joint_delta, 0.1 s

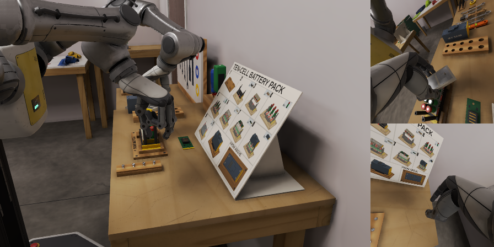R joints 115 101 -105 128 -107 76 -99, 482 -383 172, 0 0 -100, 87 -50 0, 14, tips 15 29 134, 16 72 135, 7 47 80, -11 44 71. L joints 116 17 -113 67 -42 104 8, 520 -41 139, 0 0 -100, 67 -74 -1, 45, tips 14 -20 134, 25 -82 136, 7 -82 135, -11 -47 60. Torso joints 639. Base. Camera 419 -1038 448, 18 91 -36, 98 -21 -2

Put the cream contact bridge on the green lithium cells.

R500500500500500500500499t500500500i500500499m500500499r500500500 L488503500500546484585485t500487498i500507499m500507498r500500500 B500500500
